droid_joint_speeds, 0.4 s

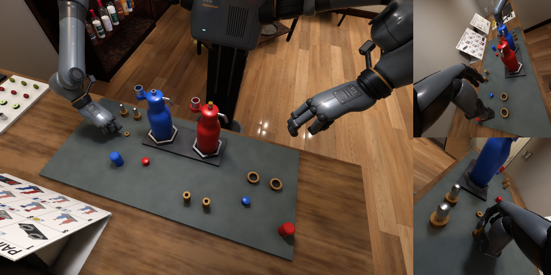R joints 78 80 -99 90 142 -46 -77, 553 -319 32, 0 0 -100, 27 96 0, 1, tips 17 33 108, 25 56 109, 6 44 67, -13 41 59. L joints 119 99 -109 104 136 -63 -41, 540 317 308, 0 0 -100, -51 86 0, 69, tips 17 -4 124, 27 -89 125, 6 -89 125, -13 -41 66. Torso joints 720. Base. Camera 910 147 704, -54 -13 -83, -28 96 4

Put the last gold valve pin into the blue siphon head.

[0.06, 0.07, 0.02, 0.06, -0.03, -0.05, 0.07, 1.00, 0.000, 0.000, 0.000, 0.000, 0.000, 0.000, 0.000, 0.000, 0.000, 0.000, 0.000, 0.000, 0.00, 0.00, 0.00, 0.00, 0.00, 0.00, 0.00, 0.29, 0.000, 0.000, 0.000, 0.000, 0.000, 0.000, 0.000, 0.000, 0.000, 0.000, 0.000, 0.000, 0.000, 0.000, 0.000, 0.000]
